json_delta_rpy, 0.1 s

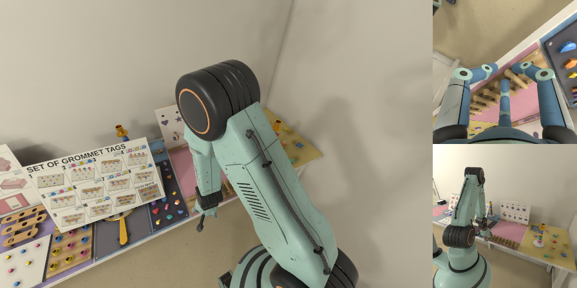R 322 98 829, 22 0 -97, 91 35 21, 29, tips 0 -22 147, 19 11 147, -19 11 147. Base. Head -25 47. Camera 42 176 1562, 62 -29 -73, -42 -91 0

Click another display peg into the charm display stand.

{"arm": {"position": {"x": 0.0, "y": 0.0, "z": -1.6}}}
